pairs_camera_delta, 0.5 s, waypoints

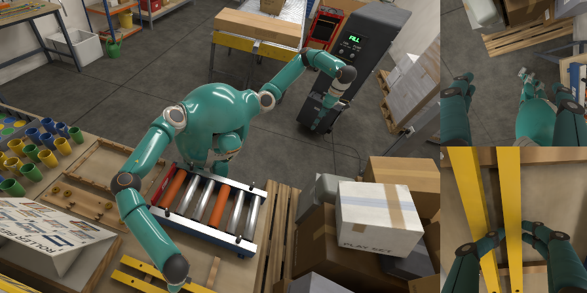R -149 490 754, -11 64 76, 31 -70 64, 23, tips 0 -21 145, 12 19 147, -12 20 146. L 475 -131 1005, -13 67 73, -59 54 -60, 126, tips 0 75 145, 12 -74 147, -12 -74 147. Base. Camera 930, 12 -67 -73

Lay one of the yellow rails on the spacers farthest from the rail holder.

R: position x=+2 y=-13 z=-15 rotation rx=-0.3 ry=+0.0 rz=-0.3 grip=-19 thumb thumb_x=+0 thumb_y=+32 thumb_z=-16 index index_x=+0 index_y=-25 index_z=-11 middle middle_x=+0 middle_y=-25 middle_z=-10 | L: position x=-1 y=+0 z=+0 | base forward=+0 left=+0 turn_left=+0.0
